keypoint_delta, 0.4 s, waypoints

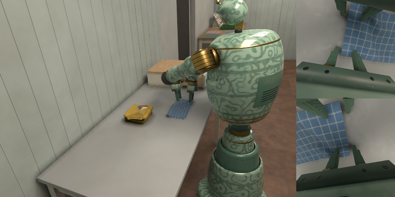R 254 761 1501, -9 100 -4, 43 7 90, 36. L 167 760 1543, 12 99 -12, -47 -5 -88, 38. Base. Camera 1558, -4 43 90, 100 9 0

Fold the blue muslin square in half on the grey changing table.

R499507500 L501508499 B500500500
